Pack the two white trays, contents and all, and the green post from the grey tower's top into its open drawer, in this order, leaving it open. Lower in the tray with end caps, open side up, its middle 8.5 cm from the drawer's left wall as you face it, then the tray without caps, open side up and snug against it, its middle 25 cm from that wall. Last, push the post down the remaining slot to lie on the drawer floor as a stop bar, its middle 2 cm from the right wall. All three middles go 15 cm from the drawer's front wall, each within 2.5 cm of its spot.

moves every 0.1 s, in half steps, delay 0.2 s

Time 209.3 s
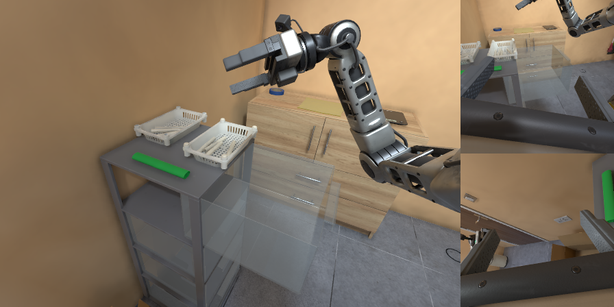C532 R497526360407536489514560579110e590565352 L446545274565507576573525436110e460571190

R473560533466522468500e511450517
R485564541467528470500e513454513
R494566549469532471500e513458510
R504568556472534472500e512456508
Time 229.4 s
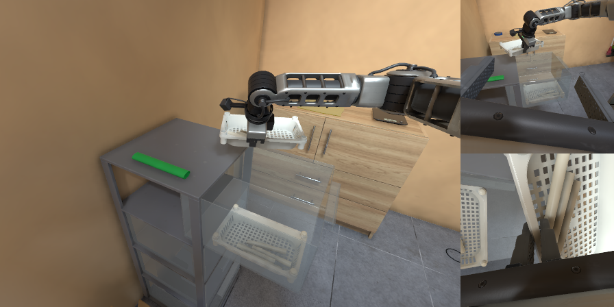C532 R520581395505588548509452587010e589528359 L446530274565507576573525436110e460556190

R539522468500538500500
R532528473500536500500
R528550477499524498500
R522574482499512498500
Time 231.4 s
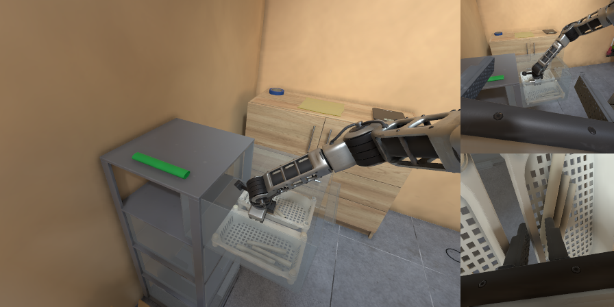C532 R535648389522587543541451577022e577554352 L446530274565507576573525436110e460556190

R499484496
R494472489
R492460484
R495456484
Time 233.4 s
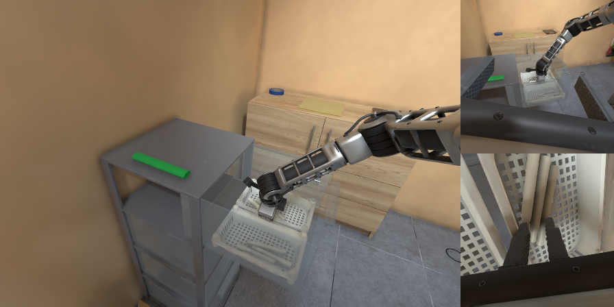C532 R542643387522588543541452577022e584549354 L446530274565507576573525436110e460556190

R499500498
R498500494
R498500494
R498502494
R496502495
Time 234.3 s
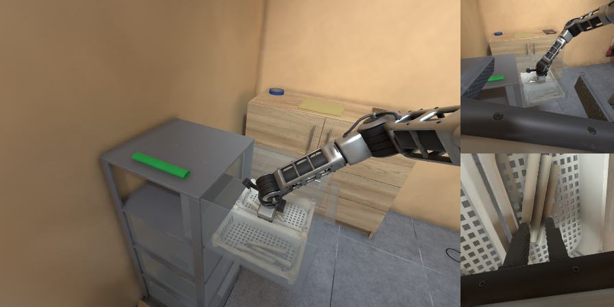C532 R541643385522588543541452578022e584549354 L446530274565507576573525436110e460556190

R496500495
R495500494
R495500491
R500500500500500500500
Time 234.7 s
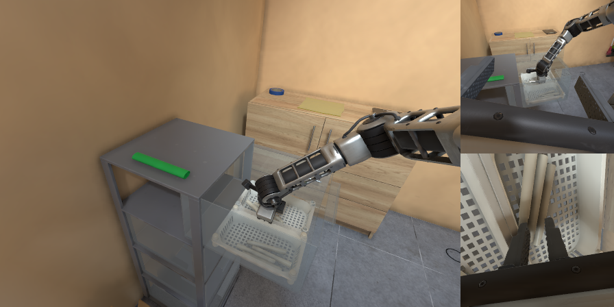C532 R540643384522587543541451577021e584550354 L446530274565507576573525436110e460556190

hold
hold
hold
hold
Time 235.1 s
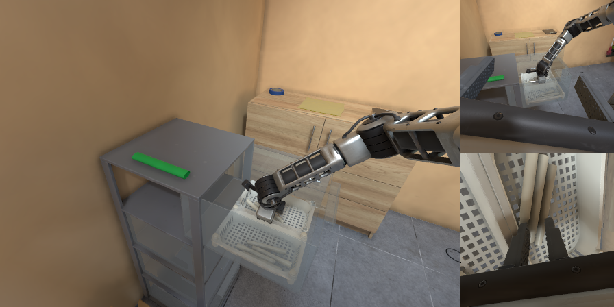C532 R540643384523587543541451577021e584550353 L446530274565507576573525436110e460556190

hold
R500482503498500501503
R502462506498500501509
R496438508497500503500
R488422507495500504507
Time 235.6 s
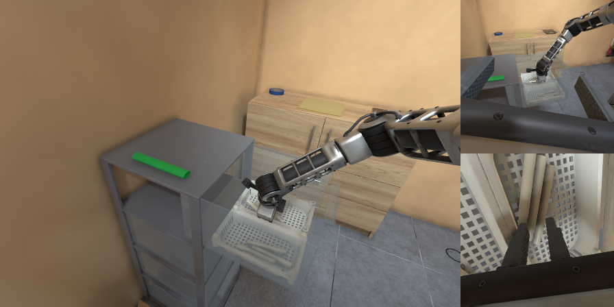C532 R540641384522588543541452578030e584549354 L446530274565507576573525436110e460556190

R475410505493500504500
R467406498491500505508
R463406496491500505500
R459410497492500506508
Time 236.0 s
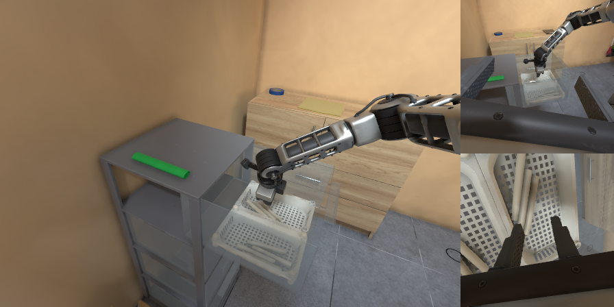C532 R537624385520590539542456580045e589541356 L446530274565507576573525436110e460556190

R452416498491500508500
R445424496489500506500
R435436494489500506500
R425444494488500507500
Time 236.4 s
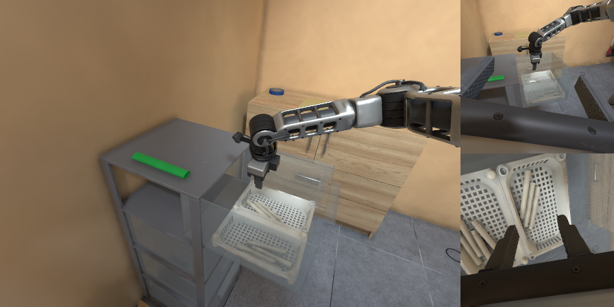C532 R527604385514593533544464582053e589535358 L446530274565507576573525436110e460556190

R416454492486500509500
R407464491486500511500
R403470492486500511500
R400472491486498511500
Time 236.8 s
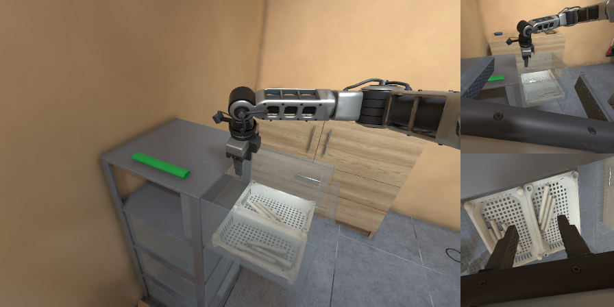C532 R510593383509597524545475585053e579536359 L446530274565507576573525436110e460556190

R397474491486498509500
R397474491488500510500
R397474491486500511500
R400474491488500510500
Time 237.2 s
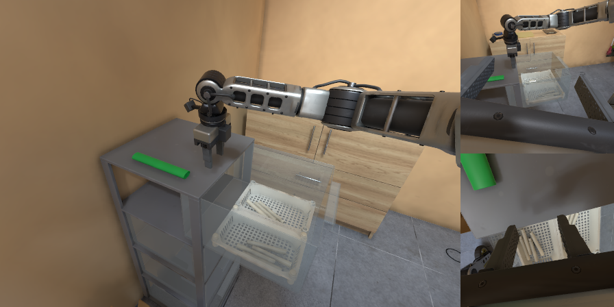C532 R488587381502599513546488588053e560537357 L446530274565507576573525436110e460556190

R417478493489500509500
R437484495494500508500
R467492498
R490498500
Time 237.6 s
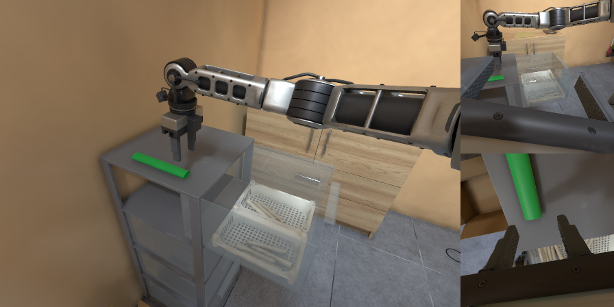C532 R469582379495600503547500588053e539533350 L445530274565507576573525436110e460556190

R500502503500500500500
hold
R500500500
R500504500500500500497
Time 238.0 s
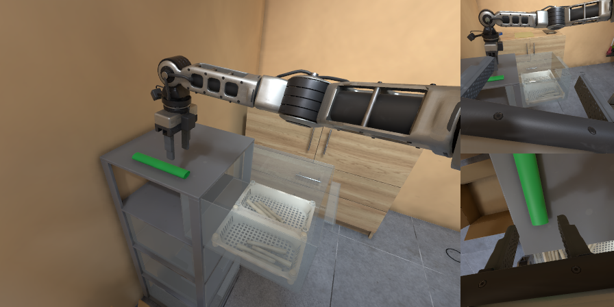C532 R466581379494600502547501588053e535531347 L446530274565507576573525436110e460556190

R498532501
R496560501503500500500
R496566501
R496552501
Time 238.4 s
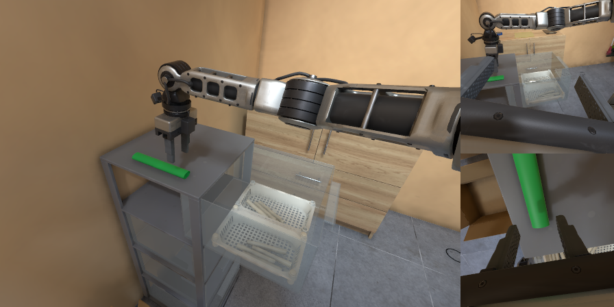C532 R466586379494600502547501588050e534532347 L446530274565507576573525436110e460556190

R497542503
R498538501500502500497
R498524501
hold
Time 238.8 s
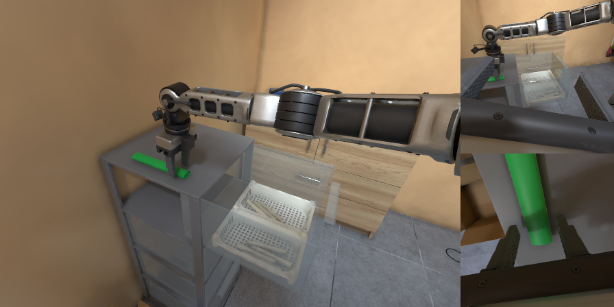C532 R465597379494600503547500588050e532536344 L446530274565507576573525436110e460556190

hold
R500498500500500500460
R500500500500500500460
R500500500500500500490
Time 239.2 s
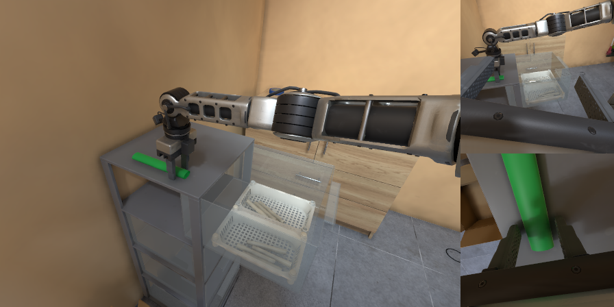C532 R465599379494600503547500588034e531537343 L446530274565507576573525436110e460556190

R500500500500500500490
R501500502500500500490
hold
R500500500
hold
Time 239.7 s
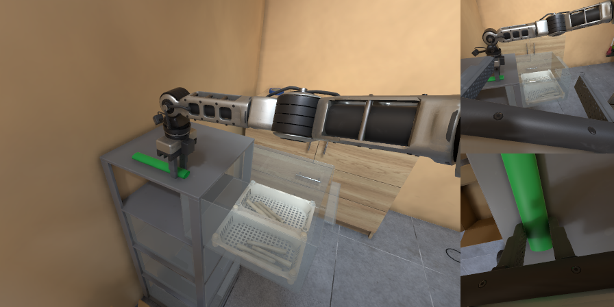C532 R465599379494600503547500588031e531537343 L446530274565507576573525436110e460556190

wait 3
R500482500
R503462500
R513448503502500499500
R529448504505498493500
R564462512513498487500
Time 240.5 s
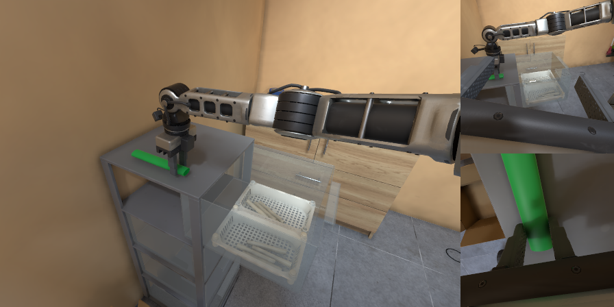C532 R465595379493600504547500588031e532536344 L446530274565507576573525436110e460556190

R598480518518498480500
R616492521519496476500
R617494523521496475500
R617494523521496475500
